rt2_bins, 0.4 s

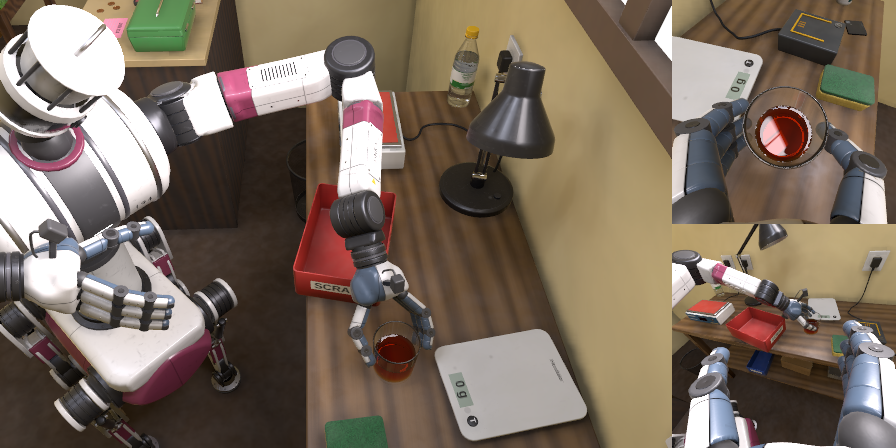R 478 -21 307, 40 84 -36, 90 -44 -1, 126, tips 0 -75 145, 23 74 147, 0 74 147, -23 74 147. L 726 227 68, 68 -33 -65, -43 -90 0, 78, tips 0 49 145, 23 -47 147, 0 -47 147, -23 -48 147. Camera 948 -162 881, -45 48 -75, 73 68 0

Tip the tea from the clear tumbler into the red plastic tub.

0 128 128 128 128 128 128 0 128 128 128 128 128 128 128 128 128 128 128 128 128 128 128 128 128 128 142 128 110 126 128 140 127 128 138 127 128 139 127
